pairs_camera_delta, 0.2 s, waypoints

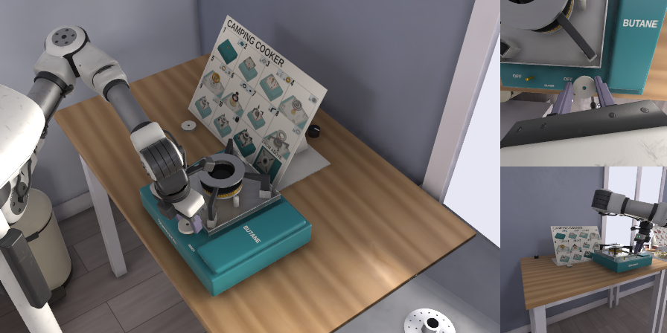R -134 120 1278, 14 59 79, 77 44 -46, 40. Base. Camera 1089, -1 -72 -70

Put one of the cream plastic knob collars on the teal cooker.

position x=+3 y=+5 z=+11 grip=-10 | base forward=+0 left=+0 turn_left=+0.0
